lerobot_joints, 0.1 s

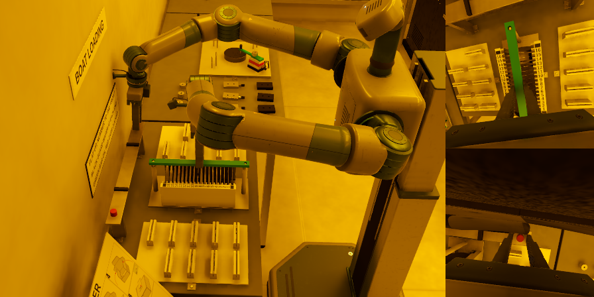R joints 99 22 -113 59 104 -74 34, 797 -220 121, 8 0 -100, 0 -100 0, 36. L joints 105 9 -109 97 102 -81 84, 559 -3 135, 0 16 -99, 0 -99 -16, 22. Torso joints 683. Base. Camera 476 1219 1191, 1 -77 -63, -100 -2 2
{"right_j1.pos": 98.9, "right_j2.pos": 22.4, "right_j3.pos": -112.5, "right_j4.pos": 59.0, "right_j5.pos": 104.4, "right_j6.pos": -74.1, "right_j7.pos": 34.0, "right_grip.pos": 28, "left_j1.pos": 104.6, "left_j2.pos": 8.7, "left_j3.pos": -108.9, "left_j4.pos": 97.0, "left_j5.pos": 101.7, "left_j6.pos": -81.4, "left_j7.pos": 84.0, "left_grip.pos": 17, "t1.pos": 682.7, "forward.pos": 0.0, "left.pos": 0.0, "turn_left.pos": 0.0}

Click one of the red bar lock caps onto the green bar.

{"right_j1.pos": 98.8, "right_j2.pos": 22.4, "right_j3.pos": -112.5, "right_j4.pos": 58.9, "right_j5.pos": 104.4, "right_j6.pos": -74.1, "right_j7.pos": 33.8, "right_grip.pos": 0, "left_j1.pos": 103.5, "left_j2.pos": 8.6, "left_j3.pos": -109.4, "left_j4.pos": 96.9, "left_j5.pos": 100.6, "left_j6.pos": -80.8, "left_j7.pos": 84.3, "left_grip.pos": 0, "t1.pos": 682.7, "forward.pos": 0.1, "left.pos": -0.1, "turn_left.pos": 0.0}
